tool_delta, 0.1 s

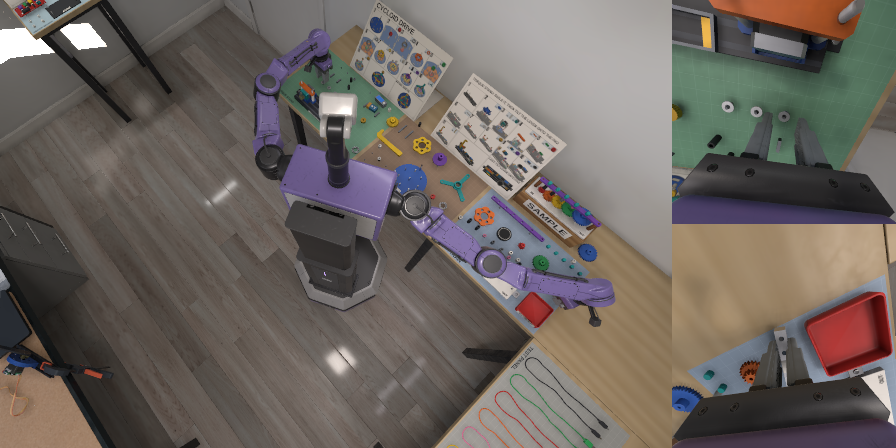R 761 1337 141, 0 100 0, -90 0 -44, 13. L -108 1332 1139, 0 100 0, -68 0 74, 33. Base. Camera 1374, -3 95 31, 100 4 0

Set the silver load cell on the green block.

R481502436500500499494 L501501501500500500500 B500500500
